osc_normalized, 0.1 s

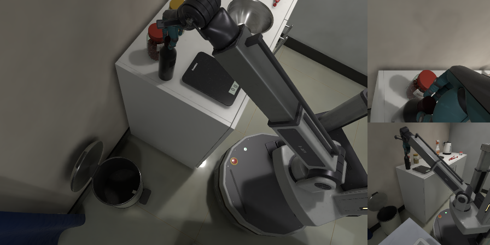R 571 -485 1012, 8 10 -99, 4 -99 -9, 25, tips 15 29 122, 21 69 122, 3 68 123, -12 64 119, -28 65 108. Camera 743 -2 1596, -22 -33 -92, -95 28 13

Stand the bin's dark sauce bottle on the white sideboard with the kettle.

[0.000, 0.000, 0.000, 0.000, 0.000, 0.000, 0.38, 0.000, -0.014, 0.006, 0.000, 0.014, 0.000, 0.001, 0.018, 0.001, 0.000, 0.018, 0.000, 0.000, 0.018, 0.000]
